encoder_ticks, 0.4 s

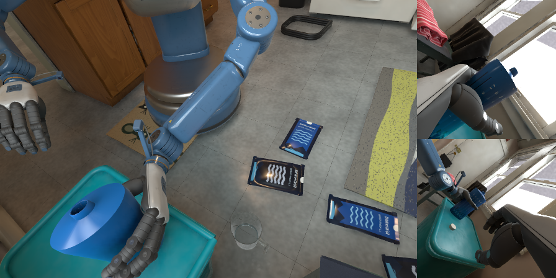R joints 30 73 -50 119 -2 -18 57, 738 -333 580, 64 10 -76, 62 52 59, 65, tips 22 23 176, 30 109 178, 5 109 178, -18 110 172, -39 113 155. L joints 61 12 -87 60 -49 -46 -150, 1019 -73 586, 68 -73 7, -73 -68 -6, 123, tips 21 6 177, 30 -138 178, 6 -138 178, -18 -139 172, -40 -139 150. Torso joints 14. Camera 1134 203 1009, -62 -9 -78, 3 99 -14
2394,2883,1475,3397,2030,1846,2694,65,22,23,176,30,109,178,5,109,178,-18,110,172,-39,113,155,2740,2186,1054,2727,1486,1526,342,123,21,6,177,30,-138,178,6,-138,178,-18,-139,172,-40,-139,150,14

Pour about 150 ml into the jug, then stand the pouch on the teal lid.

2392,2882,1476,3396,2028,1846,2695,65,22,23,176,30,110,178,5,109,178,-18,110,172,-39,113,155,2731,2272,1044,2857,1505,1488,313,123,21,6,177,30,-137,178,6,-138,178,-18,-139,172,-40,-140,150,15
